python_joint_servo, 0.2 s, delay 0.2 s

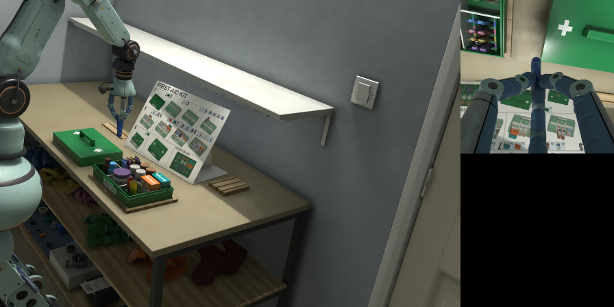R joints -13 17 113 -1 44 -55, 410 100 181, -2 1 -100, 35 94 0, 3, tips 0 -11 146, 7 6 145, -7 6 145. Torso joints 286. Base. Camera -406 -1406 779, 63 68 -38, 77 -63 14
arm.servo_j([-0.230, 0.291, 1.977, -0.026, 0.768, -0.965])
arm.gripper.move(0.003)
arm.move_thumb(0.000, -0.011, 0.146)
arm.move_index(0.007, 0.006, 0.145)
arm.move_middle(-0.007, 0.006, 0.145)
torso.move(0.286)
base.move(0.000, 0.000, 0.000)

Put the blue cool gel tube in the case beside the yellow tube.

arm.servo_j([0.040, 0.197, 2.124, -0.006, 0.723, -1.363])
arm.gripper.move(0.000)
arm.move_thumb(0.000, -0.004, 0.143)
arm.move_index(0.003, 0.002, 0.142)
arm.move_middle(-0.002, 0.002, 0.142)
